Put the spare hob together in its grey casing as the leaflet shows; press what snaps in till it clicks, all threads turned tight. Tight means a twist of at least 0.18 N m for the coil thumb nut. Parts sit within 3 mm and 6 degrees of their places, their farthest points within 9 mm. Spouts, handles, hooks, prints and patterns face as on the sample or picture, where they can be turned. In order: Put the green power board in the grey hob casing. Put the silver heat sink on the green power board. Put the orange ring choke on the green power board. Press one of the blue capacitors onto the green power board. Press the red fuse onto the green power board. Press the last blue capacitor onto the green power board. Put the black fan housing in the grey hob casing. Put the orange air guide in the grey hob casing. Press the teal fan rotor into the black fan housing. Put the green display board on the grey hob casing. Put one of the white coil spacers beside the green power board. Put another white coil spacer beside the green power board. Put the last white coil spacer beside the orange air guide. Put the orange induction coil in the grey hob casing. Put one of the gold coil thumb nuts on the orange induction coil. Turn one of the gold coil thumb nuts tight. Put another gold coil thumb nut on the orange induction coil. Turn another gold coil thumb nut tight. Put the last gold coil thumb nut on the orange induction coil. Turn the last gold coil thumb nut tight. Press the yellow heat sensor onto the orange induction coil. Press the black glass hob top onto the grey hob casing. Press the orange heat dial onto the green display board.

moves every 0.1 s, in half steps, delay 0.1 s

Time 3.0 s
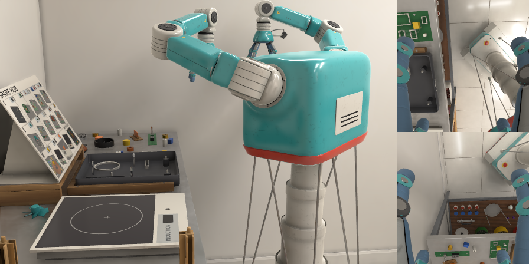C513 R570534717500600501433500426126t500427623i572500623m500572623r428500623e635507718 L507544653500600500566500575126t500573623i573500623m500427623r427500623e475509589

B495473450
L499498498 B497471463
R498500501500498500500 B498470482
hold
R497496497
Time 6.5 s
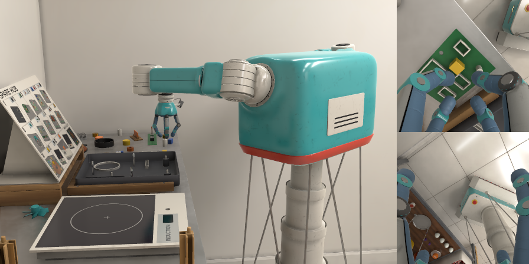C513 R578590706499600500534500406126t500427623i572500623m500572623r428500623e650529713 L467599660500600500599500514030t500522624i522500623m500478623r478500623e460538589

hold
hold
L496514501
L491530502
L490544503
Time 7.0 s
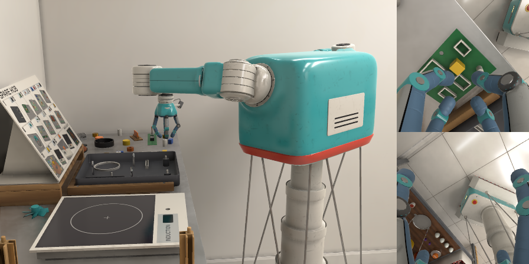C513 R578589706499600500534500406126t500427623i572500623m500572623r428500623e650529713 L466601660500600500599501514031t500522624i522500623m500478623r478500623e460539589

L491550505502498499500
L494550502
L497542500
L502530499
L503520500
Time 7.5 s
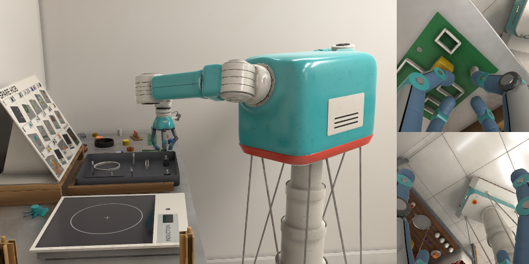C513 R578590706499600500534500406126t500427623i572500623m500572623r428500623e650529713 L464614661500600500599500515031t500522624i522500623m500478623r478500623e462546590

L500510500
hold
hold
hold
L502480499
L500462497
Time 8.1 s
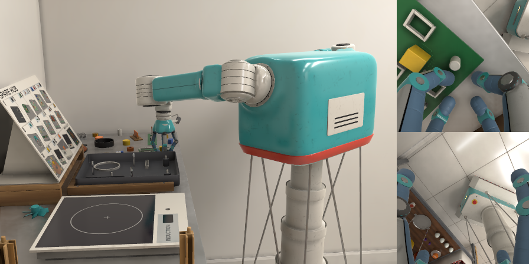C513 R578590706499600500534500406126t500427623i572500623m500572623r428500623e650529713 L464616661500600500599500515031t500522624i522500623m500478623r478500623e462548591

L500444497
L502434499
L500434500
L502448499498500501500
L502470499
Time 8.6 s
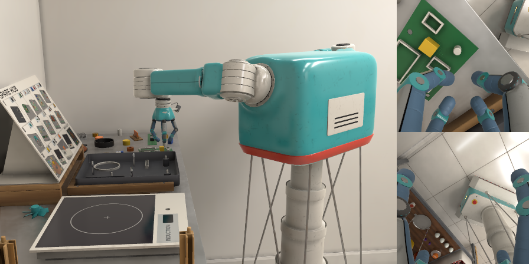C513 R578590706499600500534500406126t500427623i572500623m500572623r428500623e650529713 L464602661500600500599500515031t500522624i522500623m500478623r478500623e460540590

L502488499
hold
hold
hold
hold
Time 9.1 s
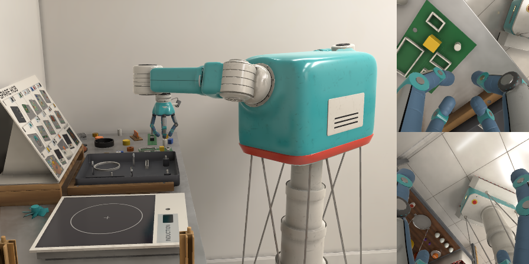C513 R578590706499600500534500406126t500427623i572500623m500572623r428500623e650529713 L464599661500600500599500515031t500522624i522500623m500478623r478500623e460538590

L500500500
hold
hold
hold
B502500499
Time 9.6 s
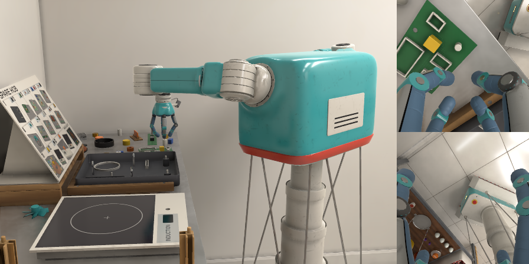C513 R578590706499600500534500406126t500427623i572500623m500572623r428500623e650529713 L464599661500600500599500515031t500522624i522500623m500478623r478500623e460539590

B507500497
B509500494
B506500495
hold
hold
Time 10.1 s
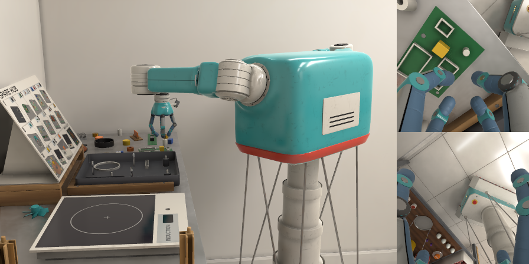C513 R577590708500600499533500406126t500427623i572500623m500572623r428500623e650529714 L463600665500600499599500514031t500522624i522500623m500478623r478500623e459539593

hold
hold
hold
hold
L497496521500496500500
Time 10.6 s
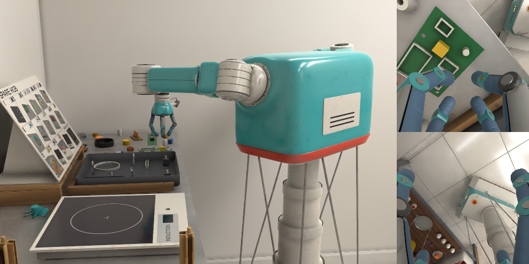C513 R577590708499600500533500406126t500427623i572500623m500572623r428500623e650529714 L463599665500600500599500514031t500522624i522500623m500478623r478500623e458539593

L489496546500492500500
L488494552500490500500
L492494543500490500500
L495496525
hold
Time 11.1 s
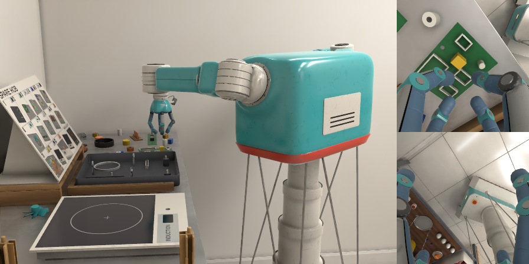C513 R577590708499600500533500406126t500427623i572500623m500572623r428500623e650529714 L461599674500600499598500520031t500522624i522500623m500478623r478500623e466539603

hold
hold
L502512499
L502530499
L502546499
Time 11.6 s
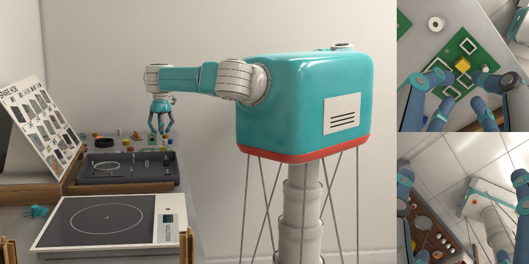C513 R577589708499600500533500406126t500427623i572500623m500572623r428500623e650529714 L460600676500600500598500521031t500522624i522500623m500478623r478500623e468540604

L502552499
L502548499
L502538499
L502528499
L502520499
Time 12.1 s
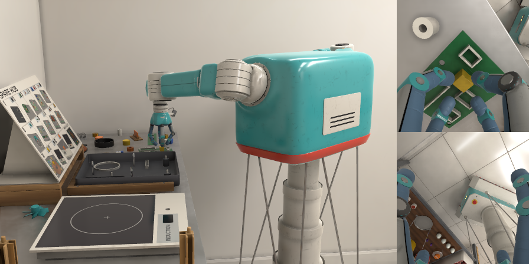C513 R577590708499600500533500406126t500427623i572500623m500572623r428500623e650529714 L460613676500600499598500521031t500522624i522500623m500478623r478500623e470547605

L500510500
hold
L502498499501500502500
hold
Lt500501500
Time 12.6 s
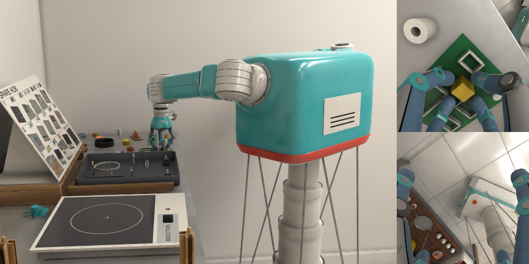C513 R577590708499600500533500406126t500427623i572500623m500572623r428500623e650529714 L460616676500600500598500521030t500522623i522500623m500478623r478500623e471548606

Lt500496500i496500500m500504500r504500500
Lt500495500i495500500m500505500r505500500
Lt500495500i495500500m500505500r505500500
Lt500495500i495500500m500505500r505500500
Lt500495500i495500500m500505500r505500500
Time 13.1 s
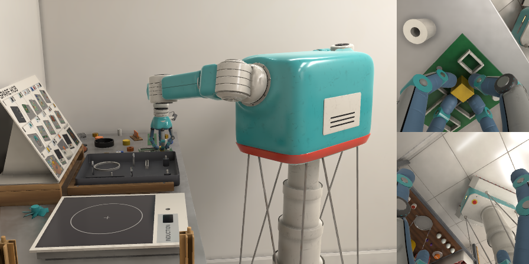C513 R577590708499600500533500406126t500427623i572500623m500572623r428500623e650529714 L460616676500600500598500521022t500517623i518500623m500482623r482500623e471548606

Lt500495500i495500500m500505500r505500500
Lt500499500i499500500m500505500r501500500
Lt500496498i494500497m500505497r506500497
Lt500491495i487500493m500513493r513500493
Lt500486492i480500489m500519489r520500489
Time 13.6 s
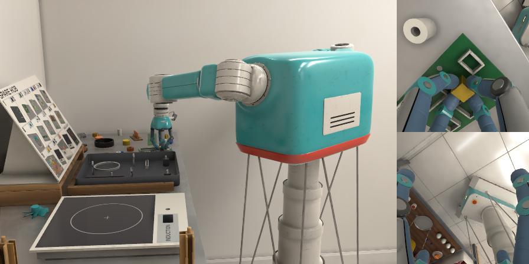C513 R577590708499600500533500406126t500427623i572500623m500572623r428500623e650529714 L460616676499600500598501521015t500514624i515500624m500486624r485500624e471548606

Lt500486492i480500488m500519488r520500488
hold
hold
L502480499m500518489r519500489
L500460497i481500489
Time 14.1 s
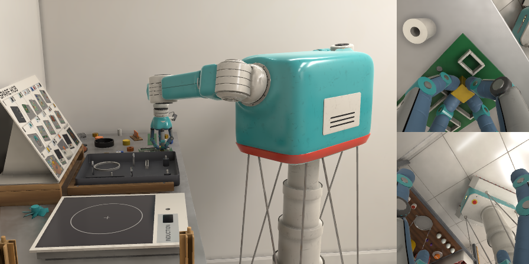C513 R577590708499600500533500406126t500427623i572500623m500572623r428500623e650529714 L460616676499600500598501521012t500513623i514500623m500487623r486500623e471548606

L497438490
L493426480
L487426456
L479436431500502500500
L472460411
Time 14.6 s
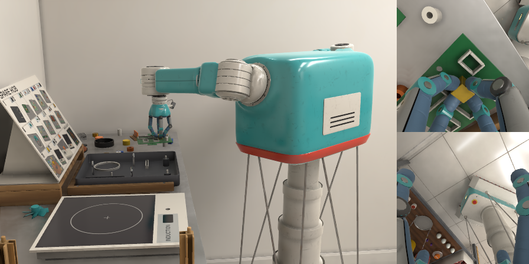C513 R577590708499600500533500406126t500427623i572500623m500572623r428500623e650529714 L459601671499600500598501521012t500513623i514500623m500487623r486500623e463540599

L469480401499504498500
L469494398499504498500
L466496395500504500500
L466496395500504500500
L468496396500504500500
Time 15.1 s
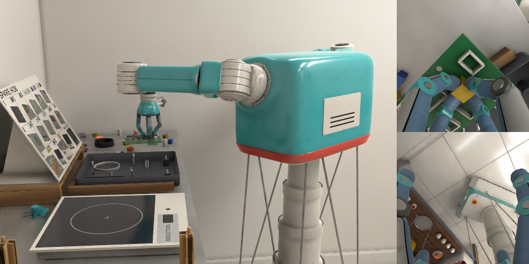C513 R577590708499600500533500406126t500427623i572500623m500572623r428500623e650529714 L450596645499600500598501518012t500513623i514500623m500487623r486500623e449535574

L469496398499504498500
L468498396499504498500
L466498395500504500500
L466496395500504500500
L466496395
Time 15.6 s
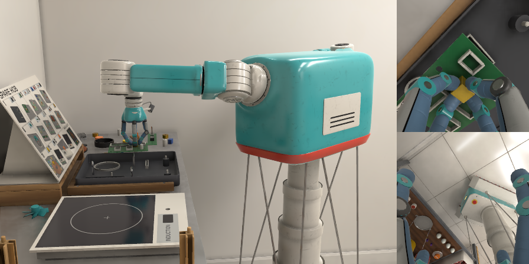C513 R577590708499600500533500406126t500427623i572500623m500572623r428500623e650529714 L442596617499600500599500514012t500513623i514500623m500487623r486500623e445531546

L468498396500504500500
L469502401
L472508411
L477522426499502498500
L482536445
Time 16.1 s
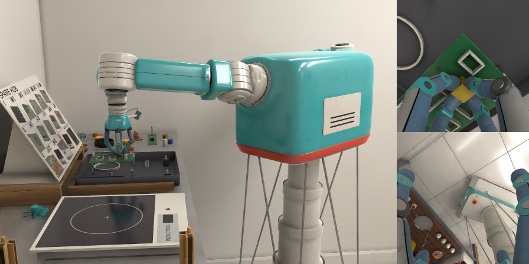C513 R577589708499600500533500406126t500427623i572500623m500572623r428500623e650529714 L433597591499600501599501511012t500513623i514500623m500487623r486500623e450525523

L490540467
L497536487
L500520497
hold
L502498499
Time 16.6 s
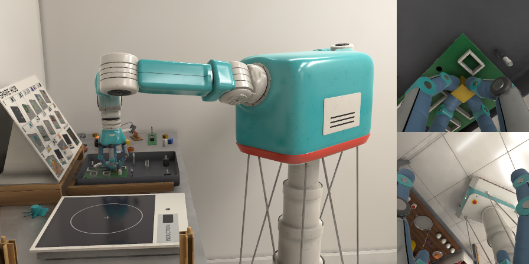C513 R577590708499600500533500406126t500427623i572500623m500572623r428500623e650529714 L430606583500600500599500510012t500513623i514500623m500487623r486500623e451527519

hold
L500498500
L494506502500500503500
L488512505498498504500
L491508502
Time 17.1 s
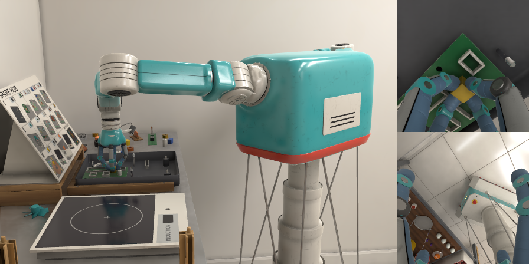C513 R577589708499600500533500406126t500427623i572500623m500572623r428500623e650529714 L430607583499600500599501510012t500513623i514500623m500487623r486500623e451527519

hold
L502498499
hold
hold
L500506500
